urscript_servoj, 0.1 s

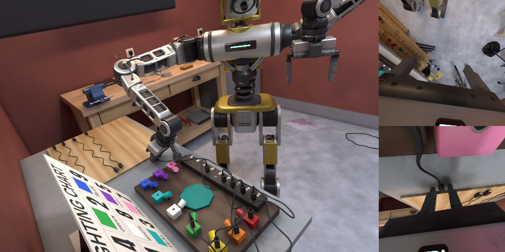R joints 87 45 -120 100 -104 95 -7, 370 -335 17, -24 -55 -80, 92 -40 0, 28. L joints -12 128 34 140 -53 73 -120, 262 219 260, 0 0 -100, 0 100 0, 110. Torso joints 465. Base. Camera 1038 44 524, -84 -27 -47, -23 96 -15
servoj([1.5160, 0.7814, -2.0921, 1.7422, -1.8113, 1.6584, -0.1227]) # right
rq_move(191) # right
servoj([-0.2154, 2.2261, 0.5933, 2.4403, -0.9204, 1.2767, -2.1012]) # left
rq_move(0) # left
set_torso([0.465])
set_base([0.000, 0.000, 0.0000])

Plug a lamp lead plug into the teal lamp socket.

rq_move(255) # right
set_base([0.000, 0.000, 0.0004])
